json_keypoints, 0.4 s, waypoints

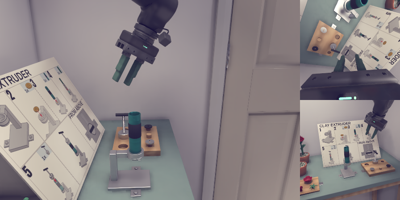R 730 -151 220, 31 36 -88, 17 89 43, 32. Camera 297 324 367, 55 -77 -31, -81 -58 0
{"arm": {"points": [692.7, -194.8, 325.4, 725.9, -174.4, 208.9, 734.8, -128.1, 231.2]}}

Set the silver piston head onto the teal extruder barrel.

{"arm": {"points": [736.2, -195.5, 301.7, 764.3, -199.5, 182.2, 749.6, -149.9, 188.5]}}
